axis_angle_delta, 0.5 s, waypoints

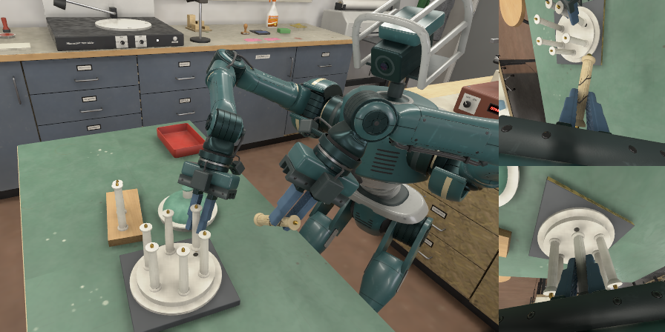R 605 -95 115, 47 17 -86, -34 94 0, 15. L 574 88 232, 40 -29 -87, -71 50 -49, 15. Base. Camera 947 346 595, -64 -58 -51, -70 71 8

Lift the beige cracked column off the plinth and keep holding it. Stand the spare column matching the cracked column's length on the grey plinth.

right position: 0.1 -0.1 -1.7; gripper: 0.0
left position: 0.0 0.0 0.0; rotation: 0.29 -0.76 -0.58 0.1; gripper: 0.0
base: 0.0 0.0 0.0
